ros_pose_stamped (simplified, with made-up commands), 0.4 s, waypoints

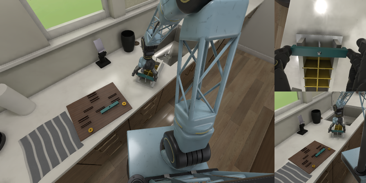R 595 66 1009, 0 1 -100, 52 85 1, 132, tips 0 -81 177, 30 95 177, 0 74 179, -30 101 174. Camera 10 196 1676, 55 -6 -83, -11 -99 0
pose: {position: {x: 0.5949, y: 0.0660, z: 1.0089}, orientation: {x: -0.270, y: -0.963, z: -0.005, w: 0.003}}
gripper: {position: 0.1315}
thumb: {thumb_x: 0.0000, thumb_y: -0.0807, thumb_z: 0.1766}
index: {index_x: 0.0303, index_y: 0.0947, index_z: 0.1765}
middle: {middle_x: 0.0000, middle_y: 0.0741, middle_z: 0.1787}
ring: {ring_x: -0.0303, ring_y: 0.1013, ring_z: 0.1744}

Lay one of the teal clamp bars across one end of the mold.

pose: {position: {x: 0.5949, y: 0.0661, z: 1.0066}, orientation: {x: -0.270, y: -0.963, z: -0.001, w: 0.002}}
gripper: {position: 0.1172}
thumb: {thumb_x: 0.0000, thumb_y: -0.0470, thumb_z: 0.1800}
index: {index_x: 0.0303, index_y: 0.0946, index_z: 0.1766}
middle: {middle_x: 0.0000, middle_y: 0.0218, middle_z: 0.1758}
ring: {ring_x: -0.0303, ring_y: 0.1079, ring_z: 0.1699}
